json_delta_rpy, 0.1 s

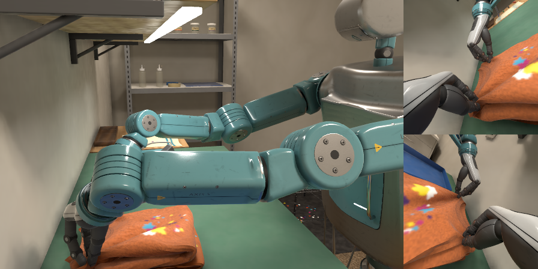R 724 -22 72, 12 13 -98, 69 71 17, 0, tips 15 38 126, 22 52 126, 4 49 126. L 744 138 78, 8 -11 -99, -62 77 -14, 0, tips 17 -38 126, 23 -52 126, 3 -43 123. Base. Camera 643 661 414, -18 -95 -24, -98 18 0

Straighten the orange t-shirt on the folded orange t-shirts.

{"right": {"position": {"x": 0.7, "y": -0.7, "z": 1.2}, "thumb": {"thumb_x": 0.9, "thumb_y": 4.3, "thumb_z": -3.6}, "index": {"index_x": -0.5, "index_y": -3.2, "index_z": -2.0}, "middle": {"middle_x": 0.4, "middle_y": -1.3, "middle_z": -1.3}}, "left": {"rotation": {"roll": 0.0, "pitch": 0.0, "yaw": 0.2}}}
